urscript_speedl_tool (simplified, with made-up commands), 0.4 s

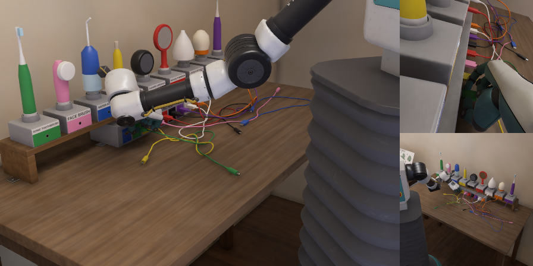R -173 505 1264, -25 92 30, 73 -3 69, 3, tips 12 35 106, 20 61 109, 6 45 63, -10 43 56, -22 42 51. Base. Camera 533, 0 38 93, 100 1 0

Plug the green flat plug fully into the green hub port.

speedl(in_tool([-0.005, 0.000, 0.000, -0.02, 0.00, 0.00]), a=5)
rq_move(224)
set_thumb([-0.007, -0.032, 0.013])
set_index([-0.005, 0.035, 0.013])
set_middle([0.000, 0.000, 0.000])
set_ring([0.000, 0.000, 0.000])
set_little([0.000, 0.000, 0.000])
set_base([0.000, 0.000, 0.000])
